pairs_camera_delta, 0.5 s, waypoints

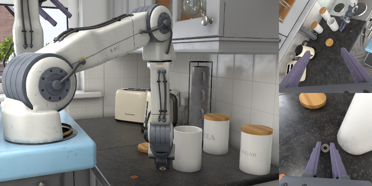R 80 250 1022, 9 58 81, 99 2 -12, 22. L -292 -278 1111, 73 68 5, -43 51 -75, 80. Camera 1310, 1 -99 -14

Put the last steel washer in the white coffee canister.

R: position x=+4 y=-124 z=-29 rotation rx=-2.9 ry=+1.6 rz=+0.7 grip=-3 | L: position x=+0 y=+0 z=+0
